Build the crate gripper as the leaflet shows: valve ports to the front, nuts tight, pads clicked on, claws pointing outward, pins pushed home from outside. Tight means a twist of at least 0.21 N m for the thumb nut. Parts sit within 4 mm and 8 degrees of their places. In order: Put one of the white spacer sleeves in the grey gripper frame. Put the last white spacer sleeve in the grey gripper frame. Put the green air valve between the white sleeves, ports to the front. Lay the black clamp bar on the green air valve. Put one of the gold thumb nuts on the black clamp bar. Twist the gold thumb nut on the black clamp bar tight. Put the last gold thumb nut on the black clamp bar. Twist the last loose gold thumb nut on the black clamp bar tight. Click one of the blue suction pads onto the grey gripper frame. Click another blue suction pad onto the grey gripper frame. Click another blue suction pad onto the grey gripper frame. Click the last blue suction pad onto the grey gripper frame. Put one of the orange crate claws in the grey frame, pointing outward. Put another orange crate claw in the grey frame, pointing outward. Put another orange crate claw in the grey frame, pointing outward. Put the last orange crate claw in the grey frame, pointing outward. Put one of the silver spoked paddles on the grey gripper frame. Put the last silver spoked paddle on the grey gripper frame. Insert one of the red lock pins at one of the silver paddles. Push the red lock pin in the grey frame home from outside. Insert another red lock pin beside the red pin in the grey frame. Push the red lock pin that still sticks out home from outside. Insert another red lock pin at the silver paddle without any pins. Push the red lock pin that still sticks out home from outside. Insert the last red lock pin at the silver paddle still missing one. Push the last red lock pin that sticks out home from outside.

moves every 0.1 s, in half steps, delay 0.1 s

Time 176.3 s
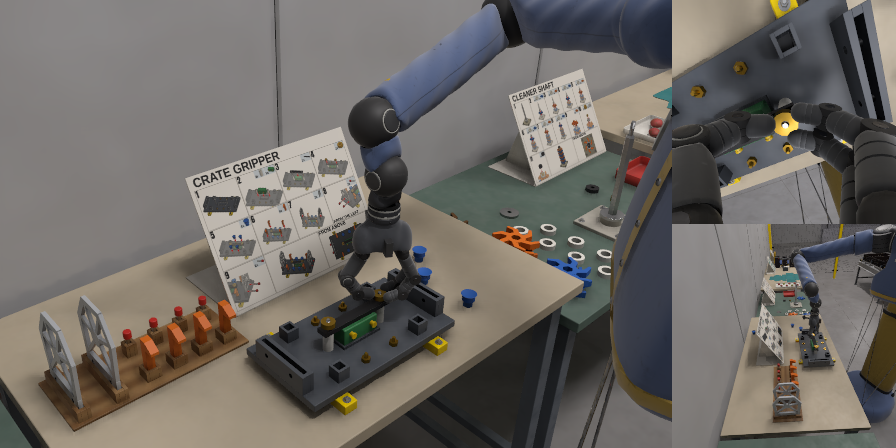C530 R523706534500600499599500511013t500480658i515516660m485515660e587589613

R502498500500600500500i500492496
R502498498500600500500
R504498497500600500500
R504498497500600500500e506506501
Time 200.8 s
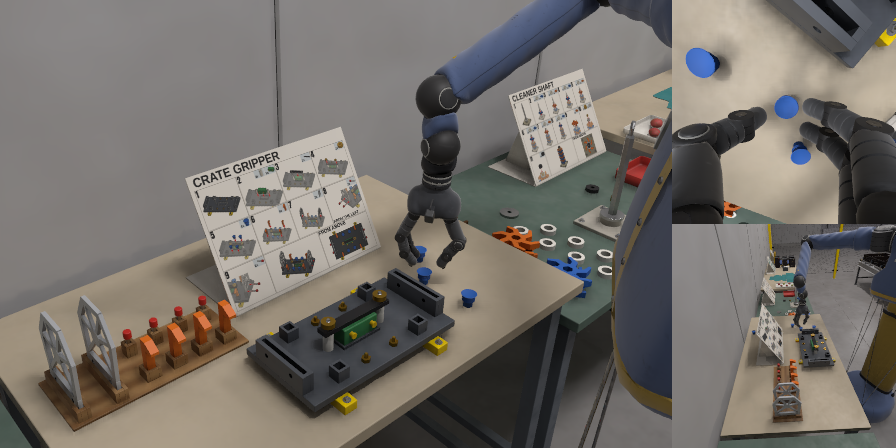C530 R552712579499600500405499531039t500468676i515530678m485530678e635570623

hold
hold
hold
R501516496
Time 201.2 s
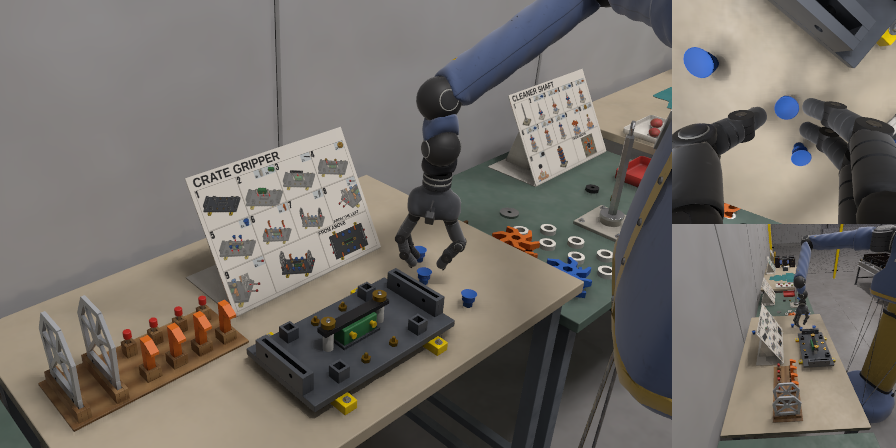C530 R552713579498600500405498531039t500468676i515530678m485530678e635570623

R501534494
R501542494
R500538498502500500500
R502524498
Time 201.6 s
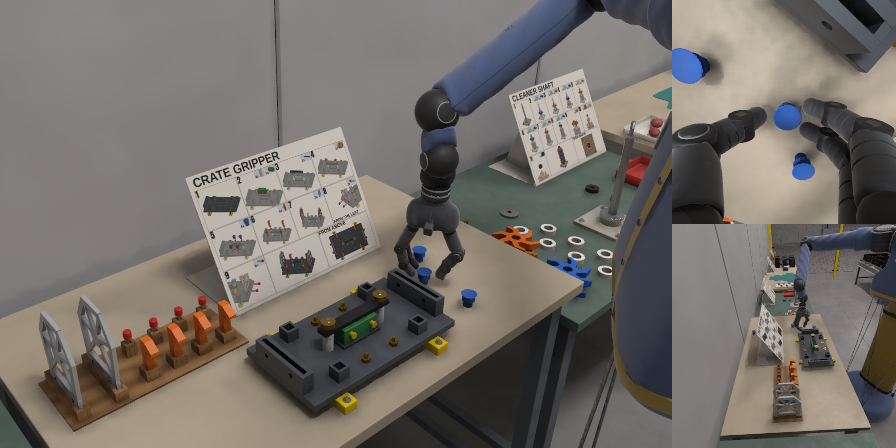C530 R552720579499600500405499531039t500468676i515530678m485530678e632573623

hold
hold
hold
Rt500504500i500496500m500496500
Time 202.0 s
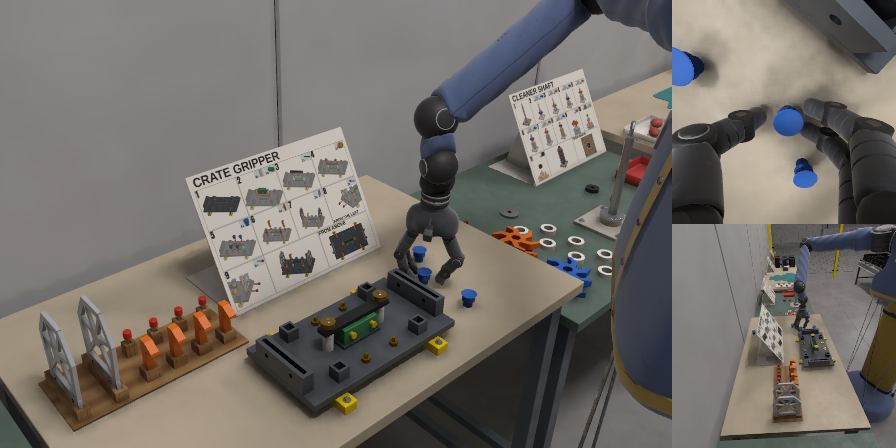C530 R552722579499600501405499531039t500468676i515530678m485530678e630574623

Rt500511500i500488500m500488500
Rt500511500i500488500m500488500
Rt500505500i500497500m500497500
Rt500507498i500495498m500495498
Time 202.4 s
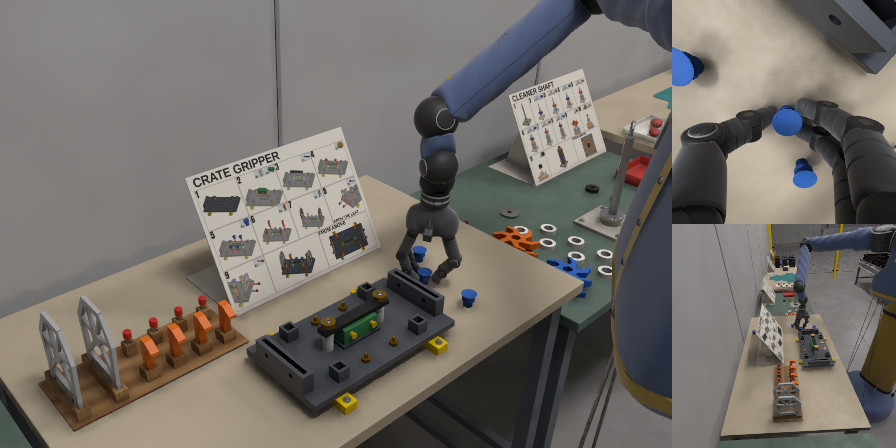C530 R552722579499600501405499531020t500478676i515520678m485520678e630574623

Rt500515494i500488496m500488496
Rt500524490i500480493m500480493
Rt500522490i500482493m500480493
Rt500522490
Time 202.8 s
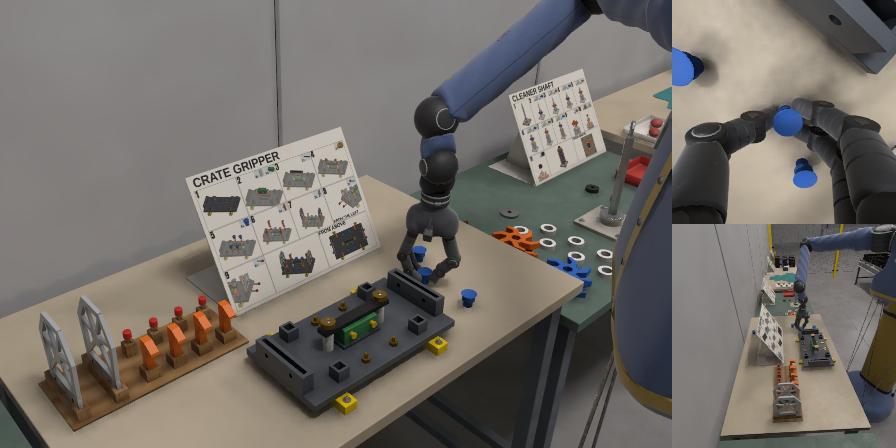C530 R552722579499600501405499531012t500483675i515516677m485518677e630574623

R502496498t500521490i500485494m500482493
R502494498t500520491m500483493
R502488498t500519492i500486495
R502482498t500518492m500484494
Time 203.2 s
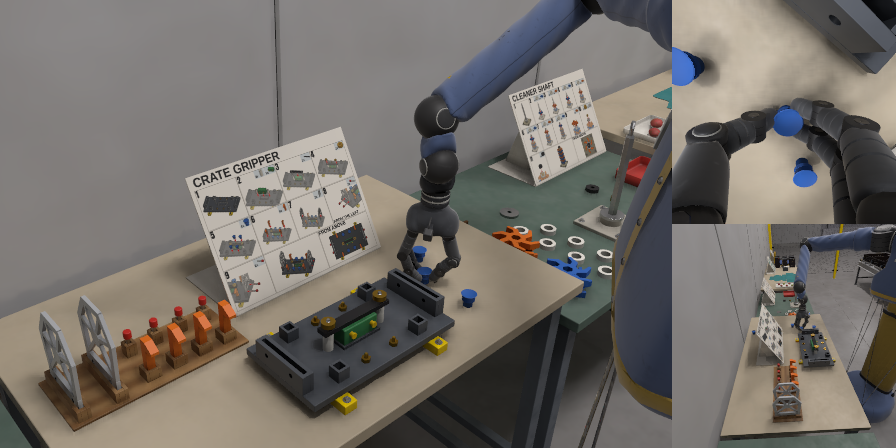C530 R552722579499600501405499531012t500483675i515516677m485518677e631574623

R502476498i500487495
R502472498
R501472496
R500474498t500517492m500485494e502488500
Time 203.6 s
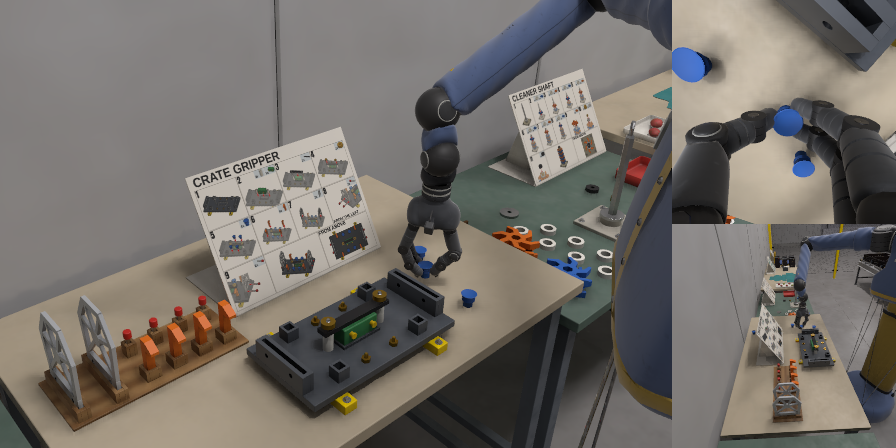C530 R552717579499600501405498531012t500483675i515516677m485518677e633573623

R500484498t500517493
R500492498i500488496
hold
hold
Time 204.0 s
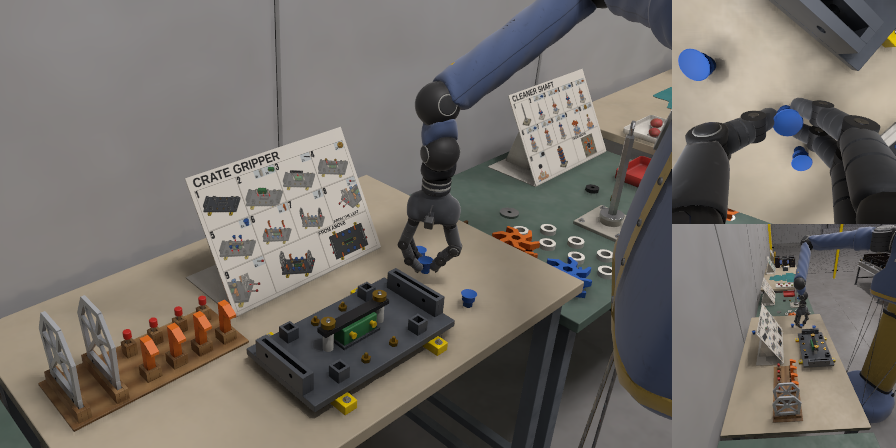C530 R552715579499600501405499531012t500482675i515517677m485518677e633571623

R499468494500498500500
R491438487500494500500
R469422470500484500500t500516493m500486494
R442424448502472500500
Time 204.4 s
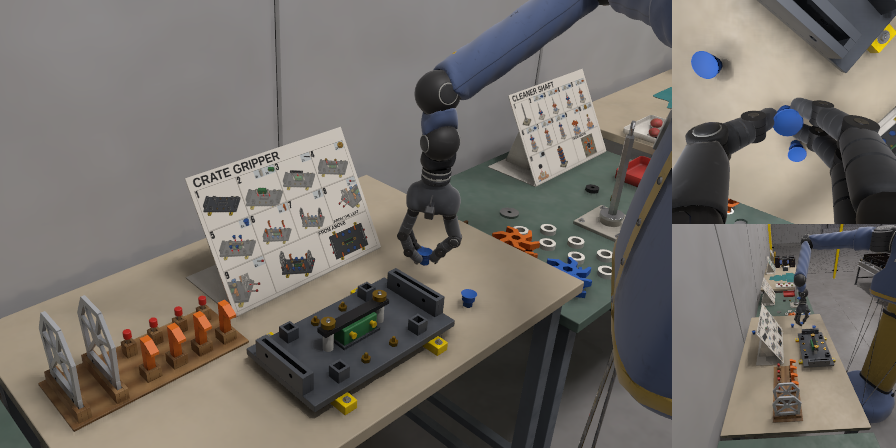C530 R550707577498600500404498527012t500482675i515517677m485518677e635569623

R418444431502460502500e405486497
R404468420500452502500
R399480415500450502500
R403484414500450502500
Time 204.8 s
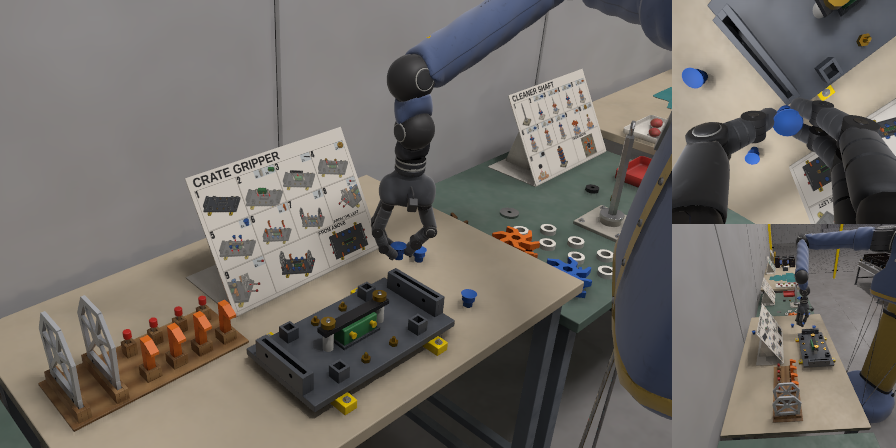C530 R533697563497600500400497497012t500482675i515516677m485518677e617567622

R405482415500450502500e380500473
R405482417498450502500e383496467
R401482414499450504500e386496462
R404490418499450504500e391500457
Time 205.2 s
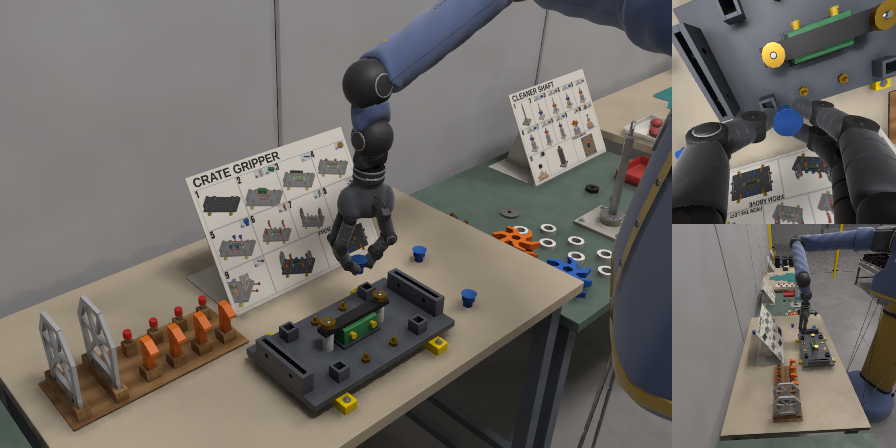C530 R511694546496600498408495461012t500482675i515516677m485518677e589567617

R415518425499456504500e403512457
R430546439498464502500
R460558463498478502500
R485556485
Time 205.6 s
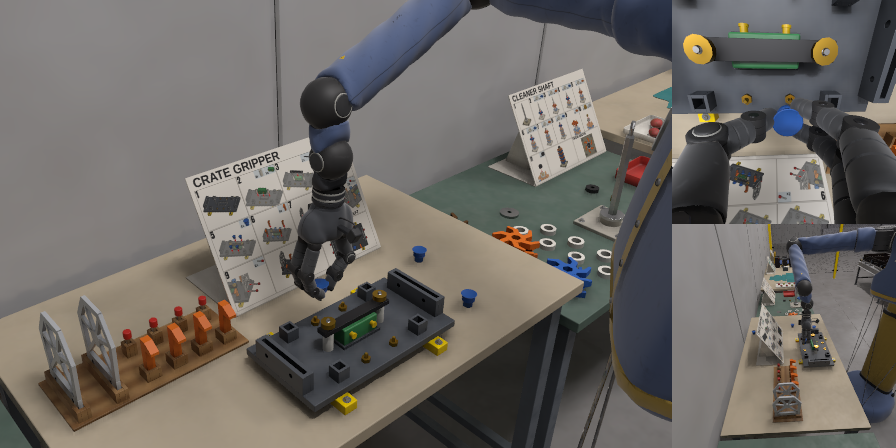C530 R494700532495600496424494436012t500482675i515516677m485518677e567569607

R501534496
R504510499500500502500
hold
hold
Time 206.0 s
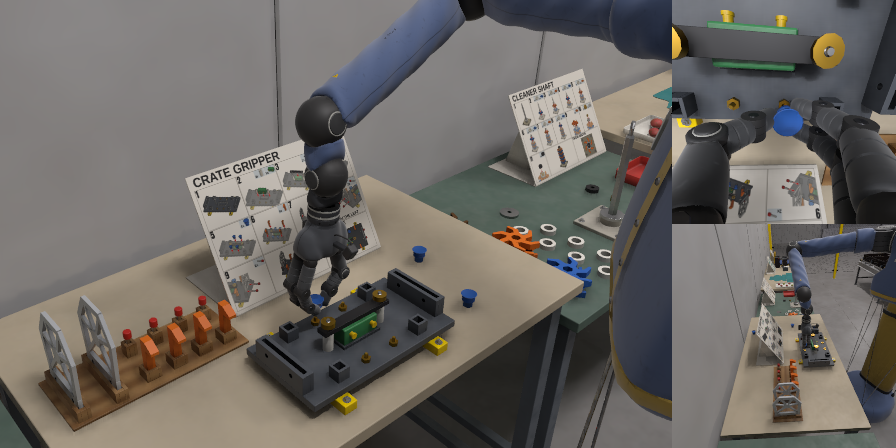C530 R493707531495600496425493434012t500482675i515516677m485518677e564574605

R502506498
R502514498498500500500
R502516500
R502512500500500500500
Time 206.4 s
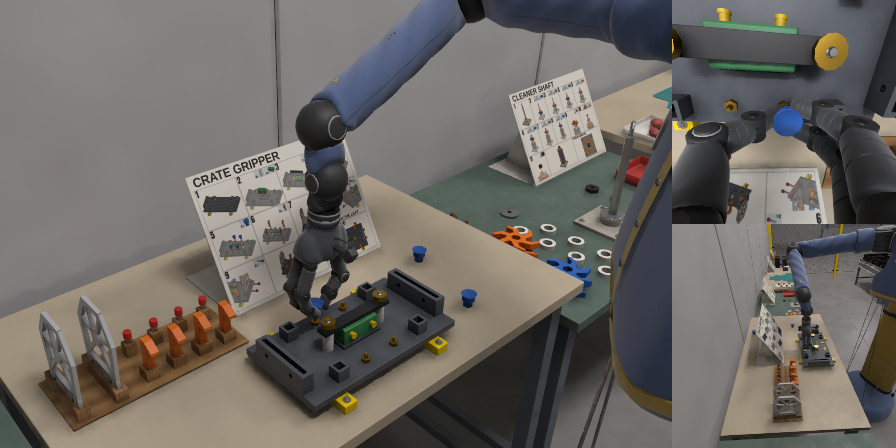C530 R493709531495600495425493434012t500482675i515516677m485518677e564575605

R502512498
R501512496
R502512498
R502510498e498502498
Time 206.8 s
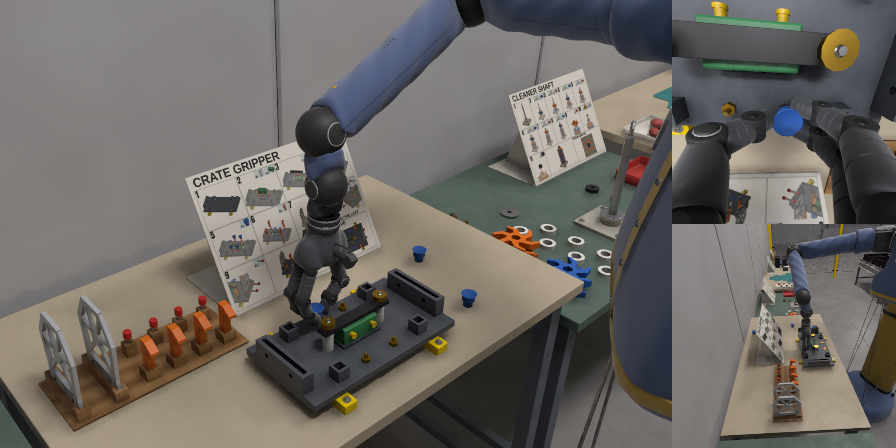C530 R493712531495600495425493434012t500482675i515516677m485518677e564577605

R502508498
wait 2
R500504498t500517493i500487495m500484495
R500500498
R502496498
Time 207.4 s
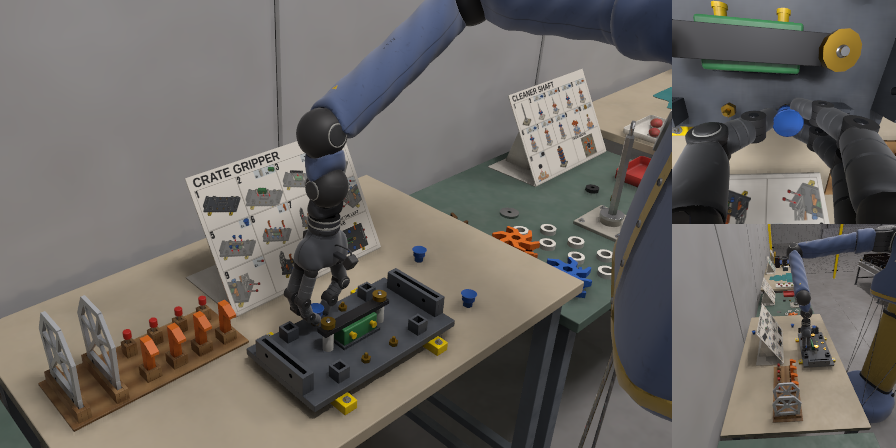C530 R493712531495600495425493434012t500483675i515516677m485518677e563576605

R502494498
R500492498
Rt500516493i500488495m500485494
hold
Rt500515494i500489496m500487495
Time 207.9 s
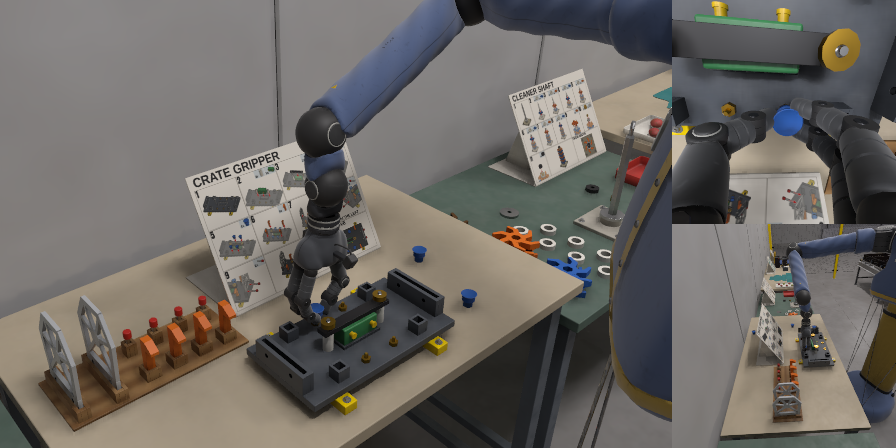C530 R493712531495600495425493434012t500482675i515516677m485518678e563576605

Rt500511496i500492497m500490496
Rt500504499i500497499m500496499
Rt500499500i500501500m500501500
Rt500498500i500502500m500502500
Rt500497500i500503500m500503500
R502496498t500496499i500504499m500504499
Rt500491500i500510500m500509500
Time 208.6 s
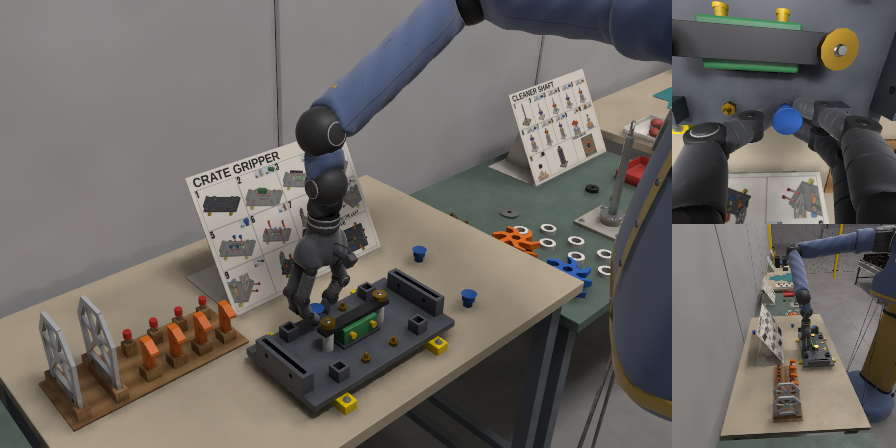C530 R493711531495600495425493434019t500479676i515520678m485520678e563576605

Ri500511500m500507500
Ri500507501
Rm500502500
Ri500499500
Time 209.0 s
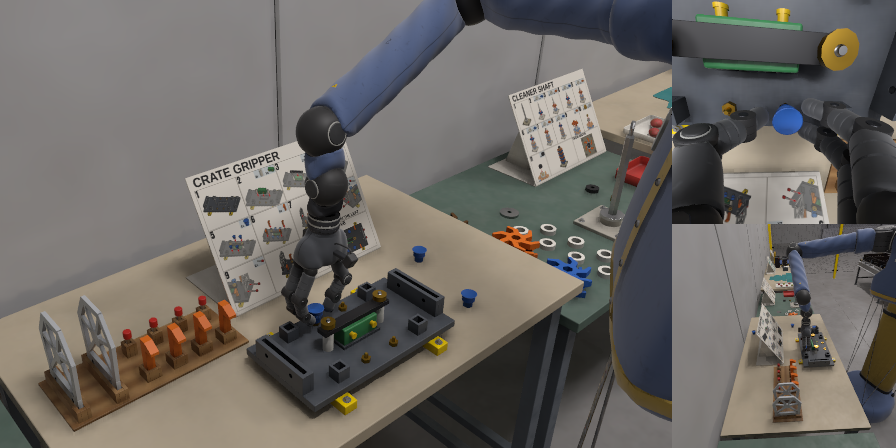C530 R493711531495600495425493434036t500470676i515529678m485528678e564576605

Ri500499500
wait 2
R502472498t500498500i500502500m500502500
R502444498
R505422503
R515418513e526454517
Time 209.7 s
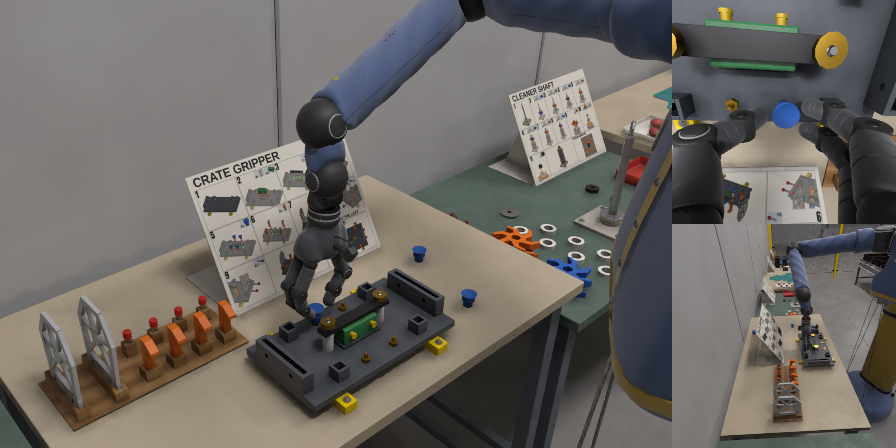C530 R493706531494600495425492434038t500469676i515530678m485530678e565573606

R537426539502500498500e553454530
R557444570e586466542
R574474591502500498500e610484547
R581498598502498498500e615498542
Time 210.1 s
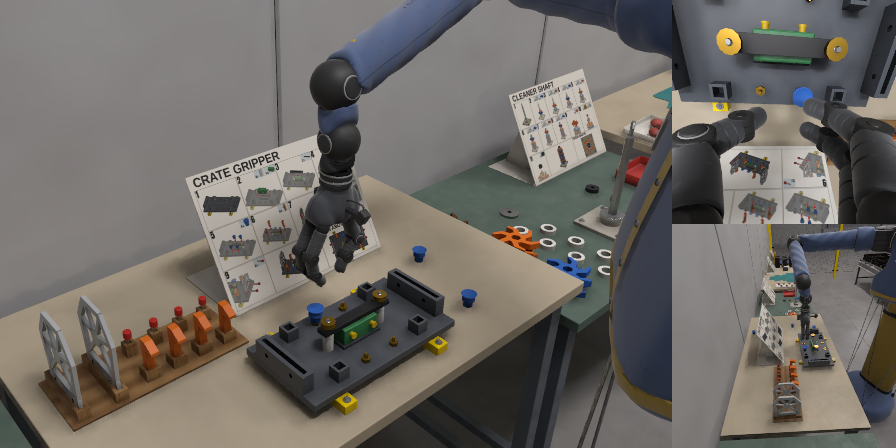C530 R500691540495600496425493434039t500468676i515531678m485530678e577564612

R584510599e618498537
R581510598502500498500
R581508598504500497500
R581510598503500495500
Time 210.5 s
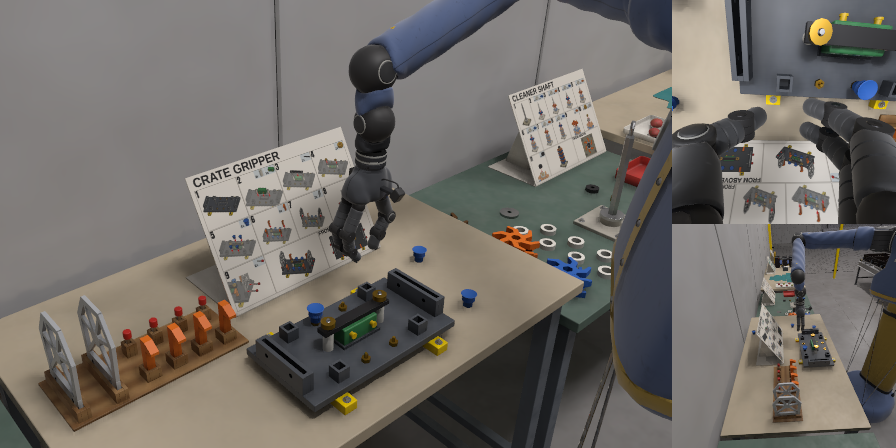C530 R517692561495600496426494433039t500468676i515531678m485530678e602563620

R581510598
R582512600504500497500e615498511
R584512599e609498504
R578518594e600502500
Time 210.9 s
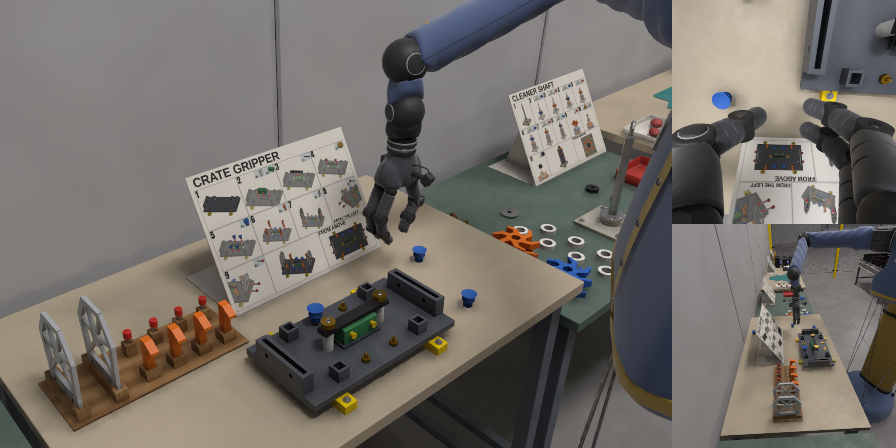C530 R535695583497600497426496433039t500468676i515531678m485530678e627564623

R570540582502500498500e573510497
R554562564e536514497
R532570538504500499500
R513560516
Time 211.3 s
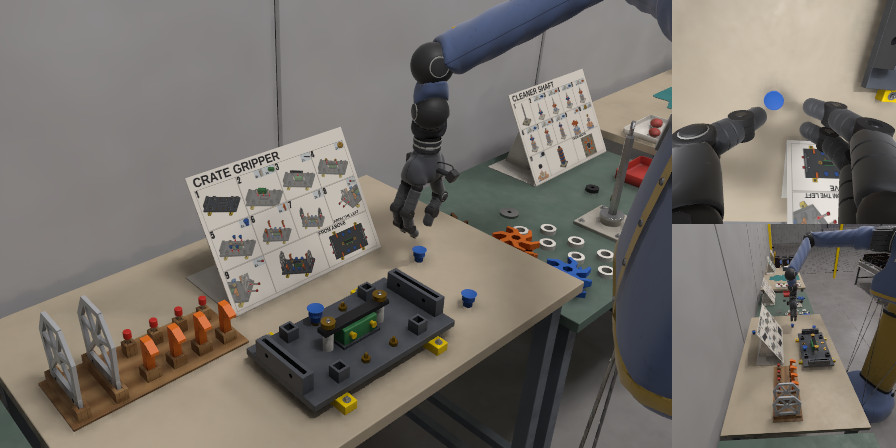C530 R550704600499600498426497433039t500468676i515531678m485530678e642565623

R502534502
hold
hold
hold
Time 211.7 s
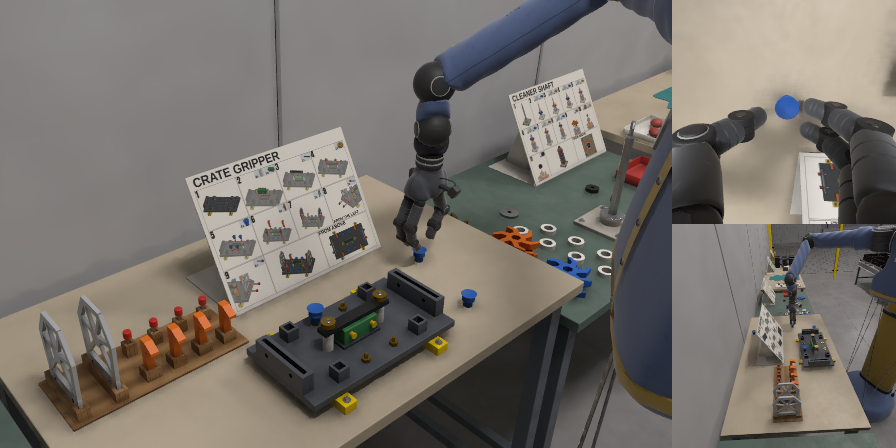C530 R551713603499600499426498433039t500468676i515531678m485530678e641567623

R502496498500500500500
hold
R501508496
R501524496
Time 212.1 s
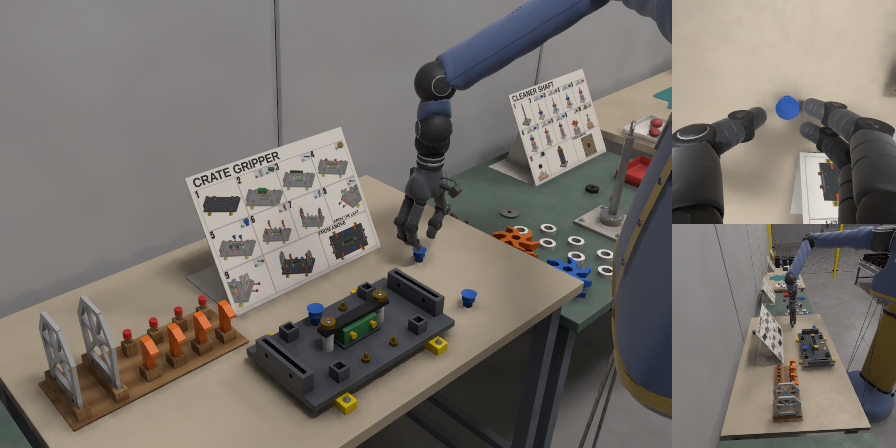C530 R551713603499600499426498433039t500468676i515531678m485530678e641567623

R501536496
R501540496
R503532495
hold
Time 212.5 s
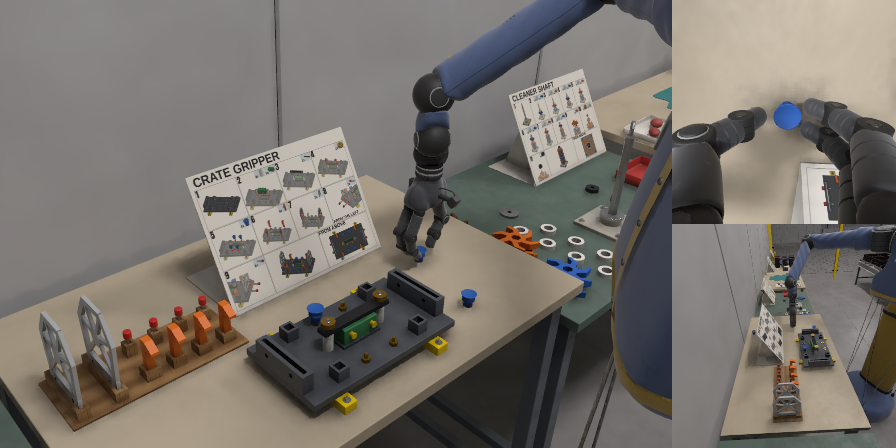C530 R551720602499600499426499433039t500468676i515531678m485530678e638569623

hold
R502496498
hold
Rt500507500i500492500m500492500
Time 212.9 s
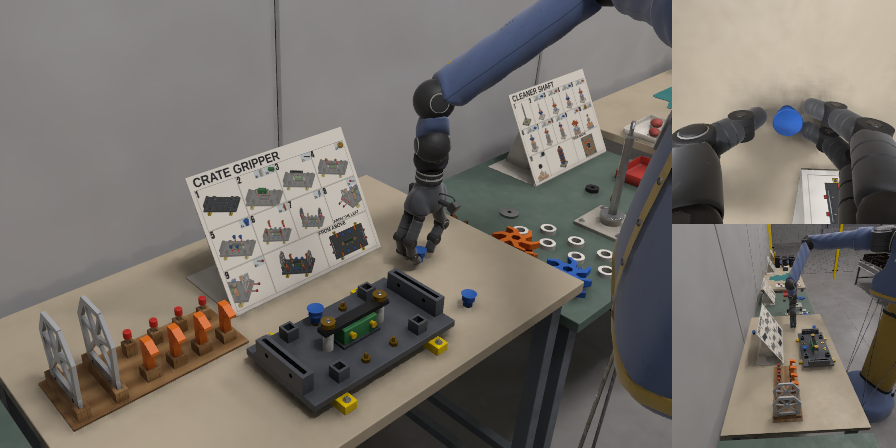C530 R552722602499600499426498433039t500468676i515531678m485530678e637570623

Rt500511500i500488500m500488500
Rt500511500i500488500m500488500
Rt500501500i500498500m500498500
Rt500509497i500492497m500492497
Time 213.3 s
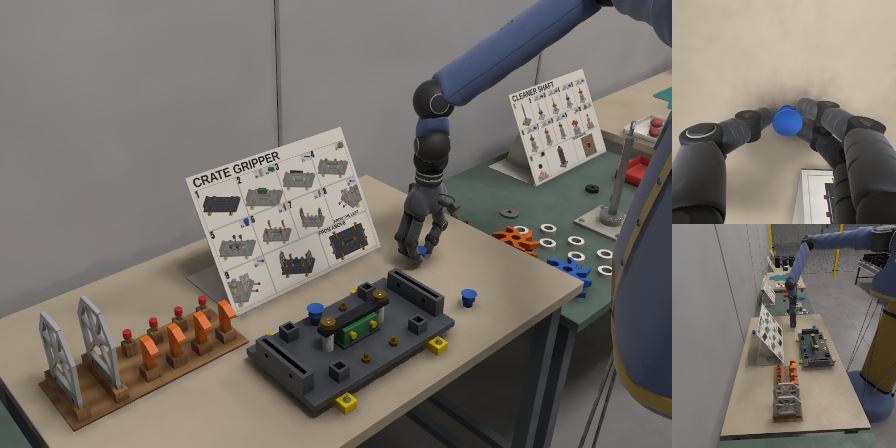C530 R552722602499600499426498433021t500478676i515521678m485521678e637570623

Rt500502500i500499500m500499500
Rt500510497i500492498m500491498
Rt500517493i500486495m500485495
Rt500523489i500481492m500480492
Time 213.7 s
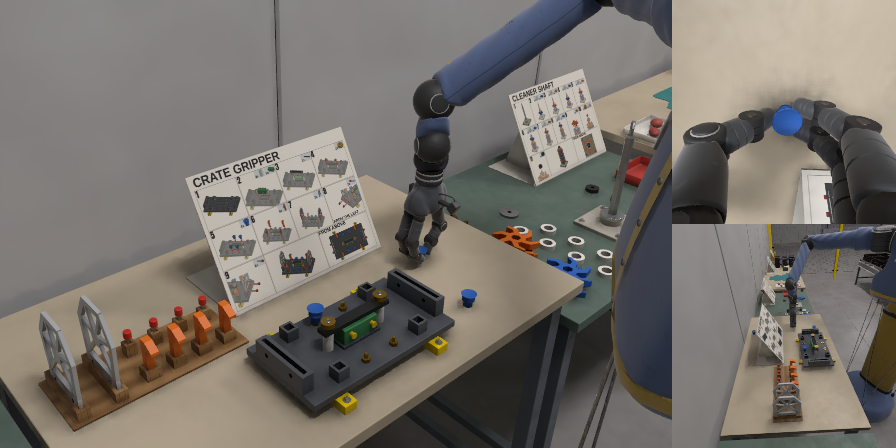C530 R552722602499600499426498433016t500480676i515518678m485519678e637570623

Rt500521490i500483493m500482492
R502496498t500520491i500484494m500483493
R502494498i500485494
R502490498
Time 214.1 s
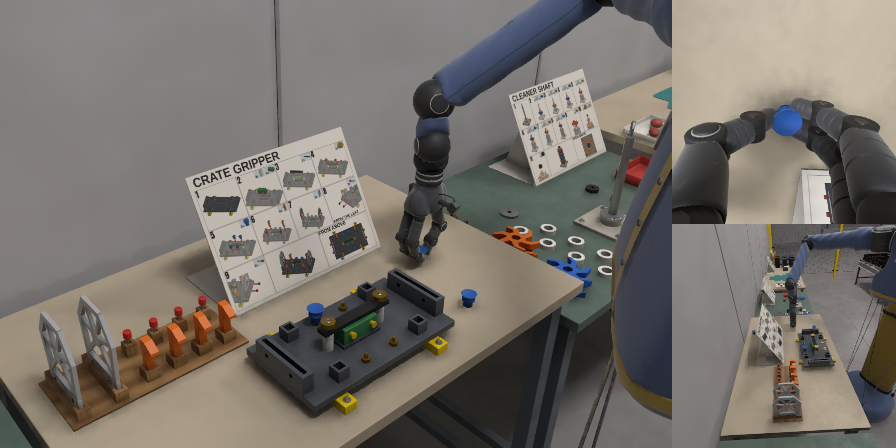C530 R552722602499600499426498433012t500482675i515516677m485517677e637570623

R502486498t500519492i500486495
R502480498
R502474498
R501470496
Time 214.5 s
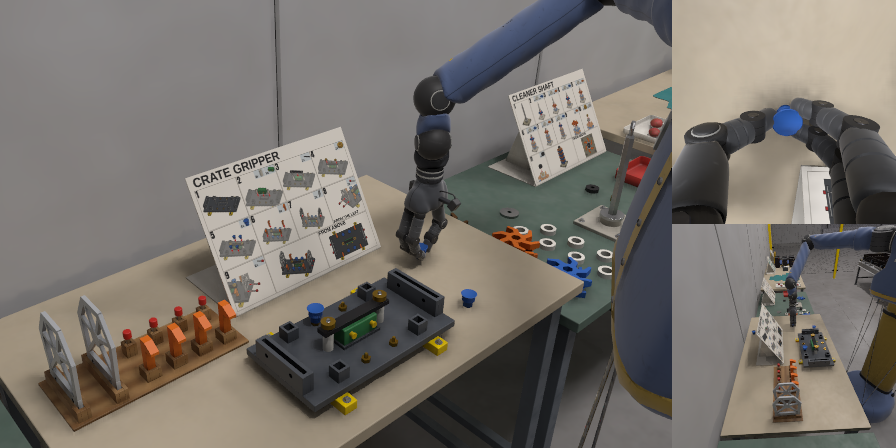C530 R552720603499600499426498433012t500482675i515516677m485517677e638569623

R499470496
R500478498t500518492m500484494
R502488498
hold
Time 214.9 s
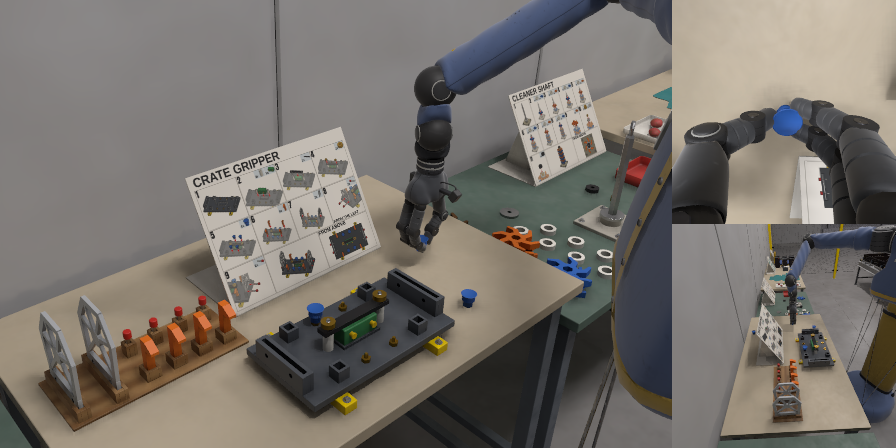C530 R552715602499600499426498433012t500482675i515516677m485517677e641568623

hold
hold
R501468494
R499440484500498500500e516482501
R491424455500492500500e506480501
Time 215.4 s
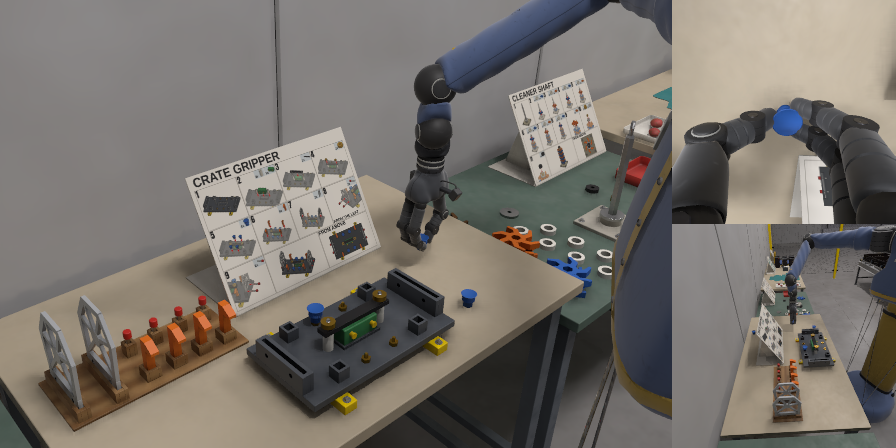C530 R552712602499600499426498433012t500482675i515516677m485517677e642568623

R482424424500486500500t500518493i500487495m500485494e490486502
R475444397498484500500e468494503
R472470381498480500500e439498502
R470484371498478500500t500517493e423500502
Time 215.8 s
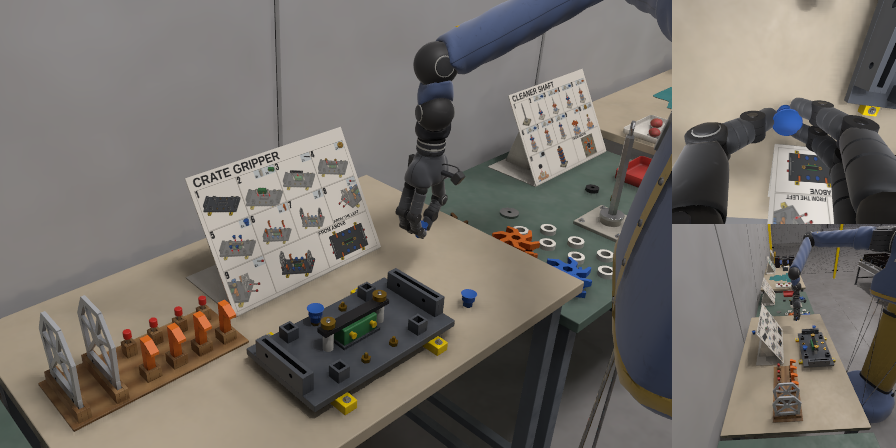C530 R548698589497600499432497427012t500482675i515516677m485517677e641564623

R470486371498478500500e418504500
R472486373498480500500e412504498
R472486373496480503500t500516494i500488496m500486495e409502492
R470484373496478503500e404504489
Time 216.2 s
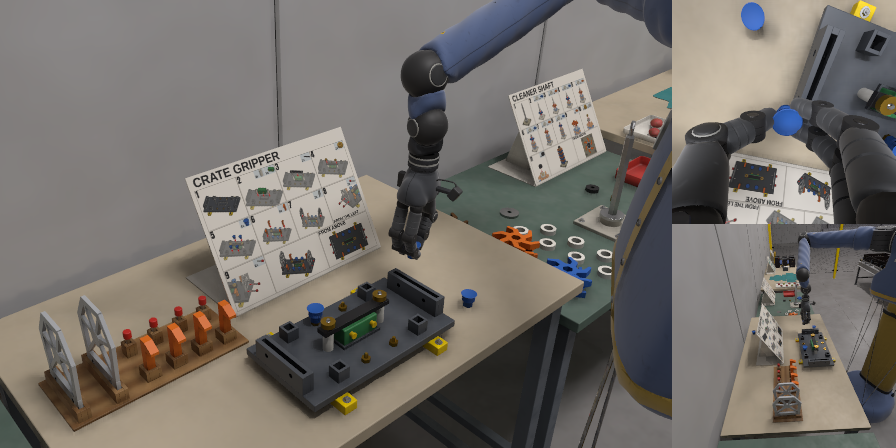C530 R541696562497600497444496417012t500482675i515516677m485517677e621565623

R472484371496478501500e392506481
R472488371498478500500t500515494i500489496e383510475
R470494375498480502500t500514494m500487495e383512469
R476522391496482501500t500513494i500490496e399528466
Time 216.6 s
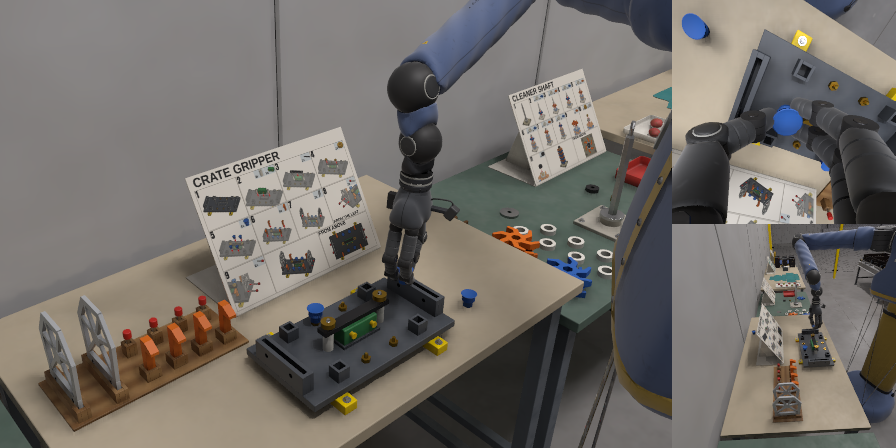C530 R535693536497600496458494410012t500482676i515516677m485517678e596566619

R481548408496484501500m500488495e416540466
R490560443e450546476
R497556474e483542489
R501534496e506522501
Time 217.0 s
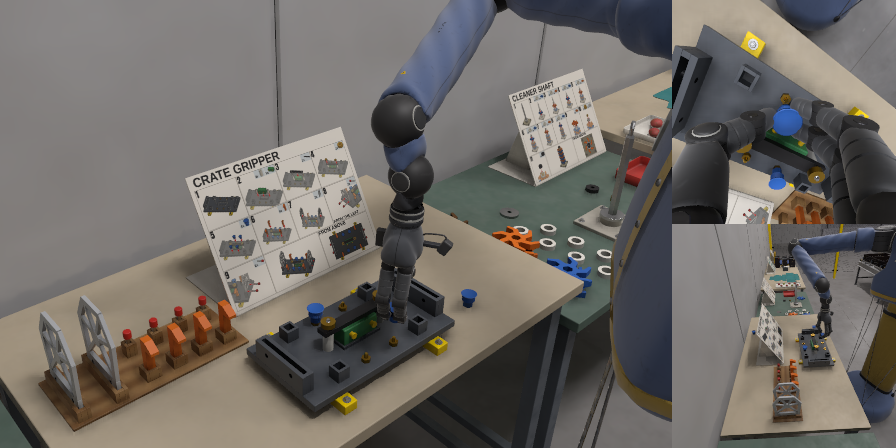C530 R530702517497600494468493406012t500482675i515516677m485517678e575573611

Rt500515494i500489496m500487495
hold
R501496496500498500500
hold
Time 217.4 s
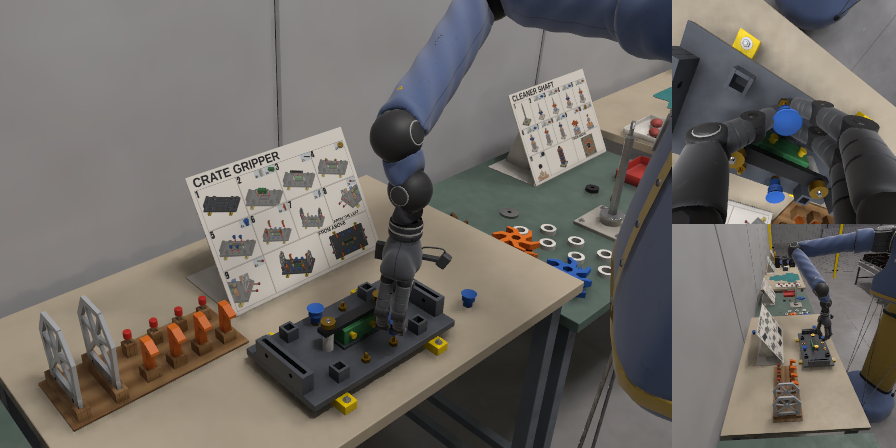C530 R530706516496600493467493406012t500482675i515516677m485517678e574575610

hold
R502506498
R502514500
R502516498
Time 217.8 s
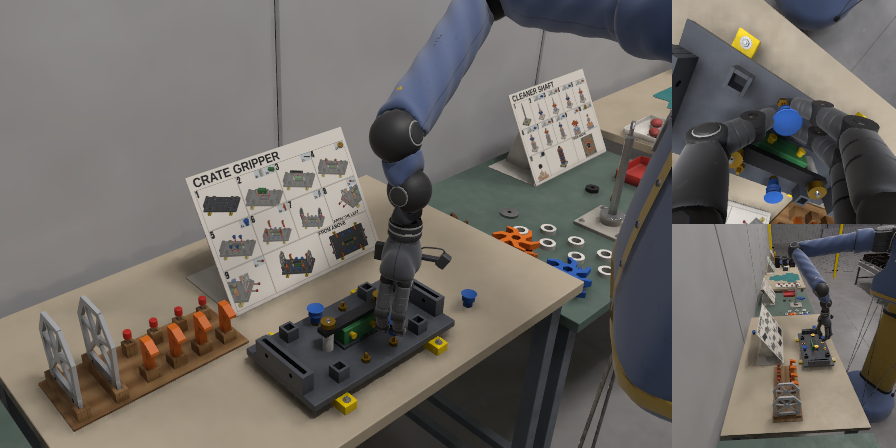C530 R530707516497600493468493405012t500482675i515516677m485517678e574576610

R502512498
R501512496
R502512498
R502512498
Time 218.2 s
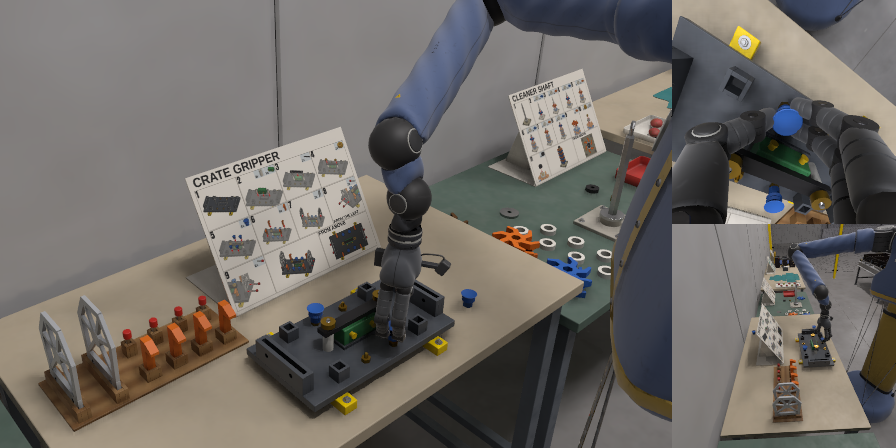C530 R530710516497600493468493405012t500482675i515516677m485517678e574578610

R502510498
hold
R499508496
hold
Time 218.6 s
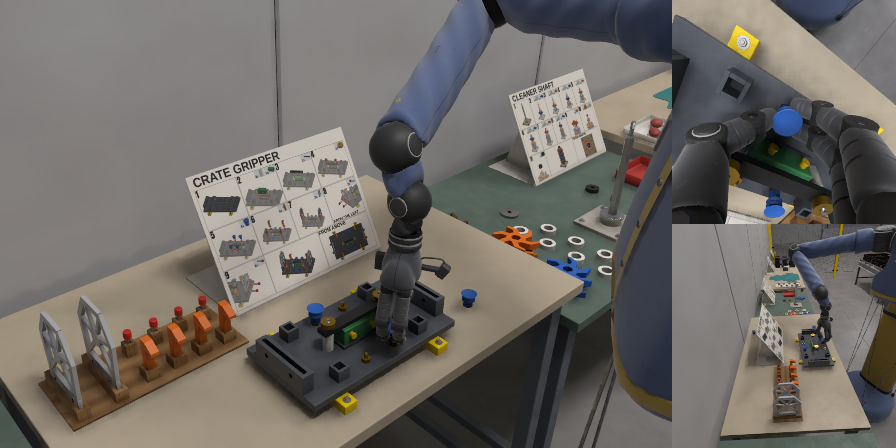C530 R530712516497600493468493405012t500482675i515516677m485517677e574579610

Rt500515494i500489496m500486495
Rt500516494
R500504498
R500500498
R499496496
R499494496
R499494496
hold
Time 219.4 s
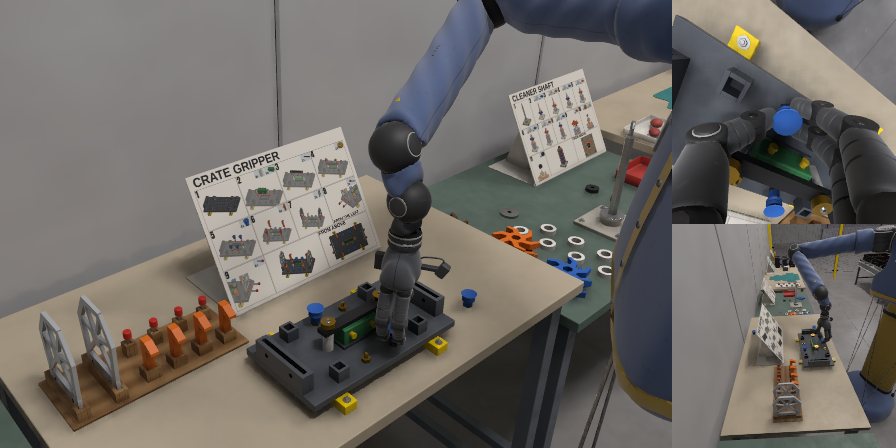C530 R530712516497600493468493405012t500482676i515516677m485517678e574579610

Rt500515494i500489496m500487495
hold
Rt500511495i500492497m500490496
Rt500504499i500497499m500497499
Rt500499500i500501500m500501500
Rt500498500i500502500m500502500
Rt500497500i500503500m500503500
Rt500496500i500504500m500504500
